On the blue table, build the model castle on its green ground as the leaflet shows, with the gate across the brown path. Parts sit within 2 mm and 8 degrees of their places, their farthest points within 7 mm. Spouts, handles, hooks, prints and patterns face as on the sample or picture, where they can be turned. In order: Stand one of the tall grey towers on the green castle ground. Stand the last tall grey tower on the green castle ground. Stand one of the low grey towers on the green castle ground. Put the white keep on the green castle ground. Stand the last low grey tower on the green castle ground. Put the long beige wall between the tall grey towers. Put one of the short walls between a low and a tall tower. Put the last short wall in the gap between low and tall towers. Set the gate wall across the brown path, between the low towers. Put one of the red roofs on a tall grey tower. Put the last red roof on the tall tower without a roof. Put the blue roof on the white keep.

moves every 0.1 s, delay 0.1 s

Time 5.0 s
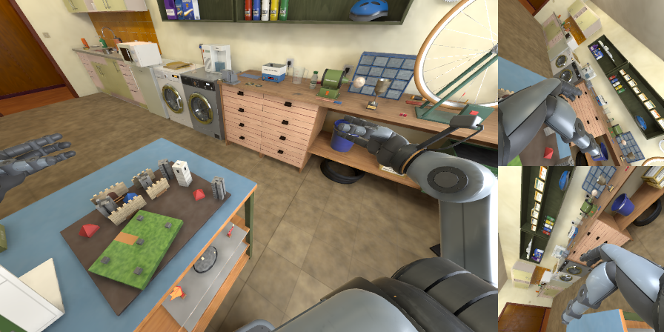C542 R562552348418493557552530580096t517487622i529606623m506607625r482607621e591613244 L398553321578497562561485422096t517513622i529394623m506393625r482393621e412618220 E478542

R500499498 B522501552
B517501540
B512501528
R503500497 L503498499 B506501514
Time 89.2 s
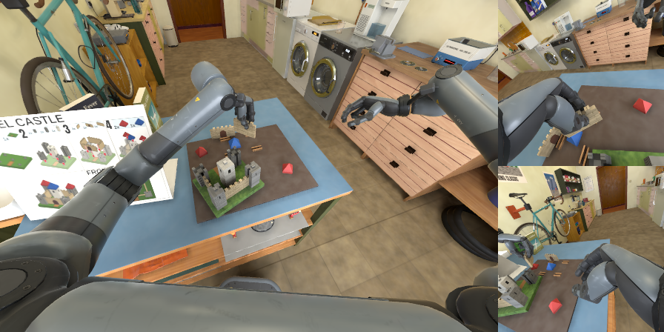C552 R588589374425562476469499595016t517530623i525563624m506563625r487540567e619559275 L499597370517598490446500416003t517464623i524445625m506445624r487458557e418588298 E503552

L496504453498519500500
L496506459498518500500
L498509470498516500500
L499510481499514500500
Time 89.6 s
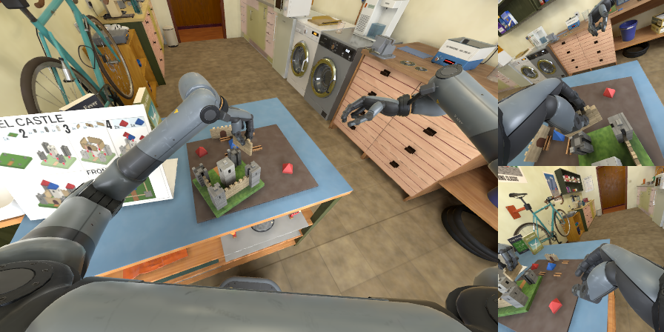C552 R588589374425562476469499595016t517530623i525563624m506563625r487540567e619559275 L497599353513598485426499433003t517464623i524445625m506445624r487458557e410590292 E503552

L500507491499508500500
L500503498
hold
hold
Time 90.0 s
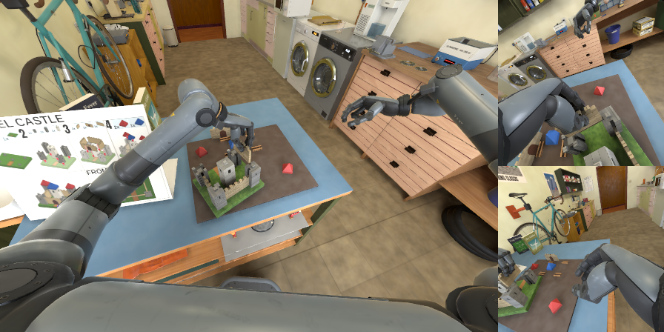C552 R588589374425562476469499595016t517530623i525563624m506563625r487540567e619559275 L497601350512598483421499438003t517464623i524445625m506445624r487458557e409590291 E503552

L500502499501501498500
L500504499503501497500
L500504499
L500504499
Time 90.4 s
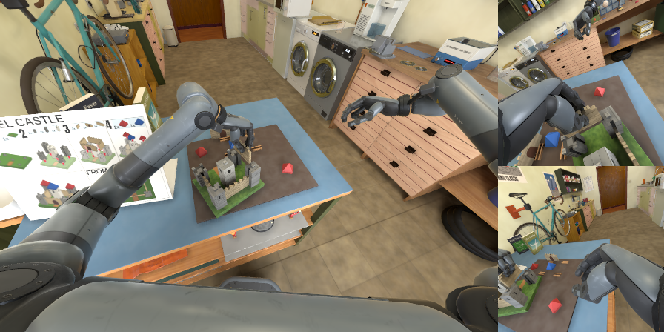C552 R588589374425562476469499595016t517530623i525563624m506563625r487540567e619559275 L497602350514598486421503439003t517464623i524445625m506445624r487458557e409592289 E503552

L500504500500500499500
L500504500
L500504500
L500504500
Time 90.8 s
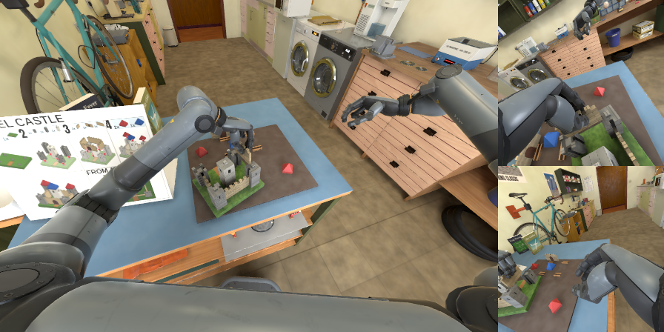C552 R588589374425562476469499595016t517530623i525563624m506563625r487540567e619559275 L497604350515598486421503439003t517464623i524445625m506445624r487458557e408593288 E503552

Lt503486495r500499499
L500501500
hold
hold
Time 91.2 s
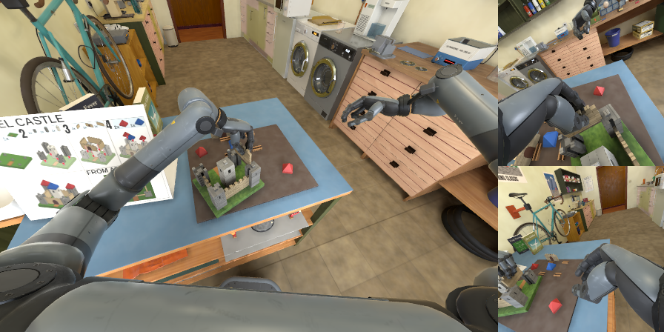C552 R588589374425562476469499595016t517530623i525563624m506563625r487540567e619559275 L497605350515598486421503439003t517464623i524445625m506445624r486457556e409593288 E503552

L500504499501501500500
L499509499501502499500
L499509500501501499500
L499506500
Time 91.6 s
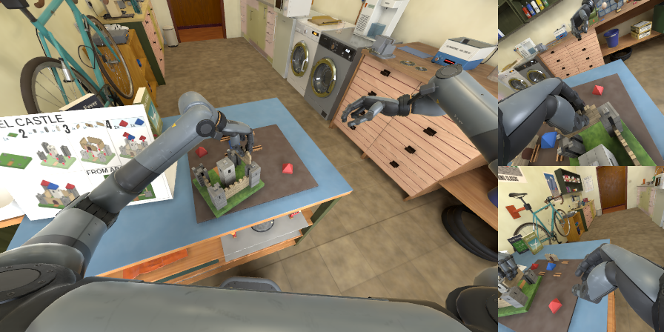C552 R588589374425562476469499595016t517530623i525563624m506563625r487540567e619559275 L497608350516598487420505440003t517464623i524445625m506445624r486457556e408594286 E503552

L500505500
L500504500
L500503500
L500503500
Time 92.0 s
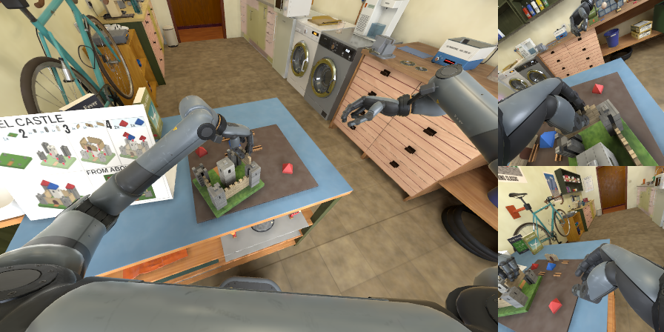C552 R588589374425562476469499595016t517530623i525563624m506563625r487540567e619559275 L497610350516598487420505440003t517464623i524445625m506445624r486457556e408595285 E503552

L500504500
L500504500
L500503500
hold
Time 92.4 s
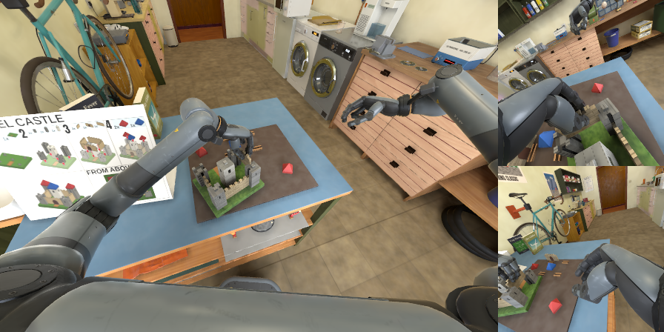C552 R588589374425562476469499595016t517530623i525563624m506563625r487540567e619559275 L497611350516598487420505440003t517464623i524445625m506445624r486457556e408595285 E503552

hold
hold
L500509499t501486496
L500517499499500501500
L501518501495502506500
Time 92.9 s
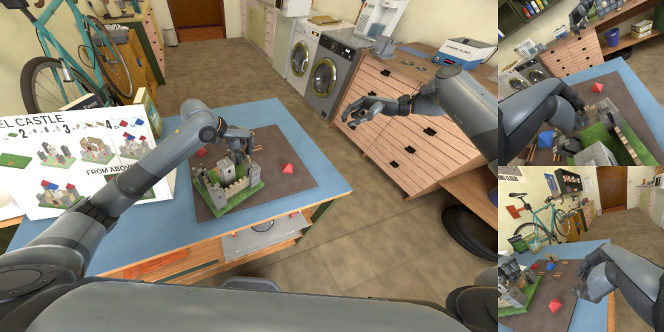C552 R588589374425562476469499595016t517530623i525563624m506563625r487540567e619559275 L497614350516598486420504440003t517464623i524445625m506445624r486457556e408596284 E503552

L502514502493503510500
L502514501495502508500
L501515500
L499516500
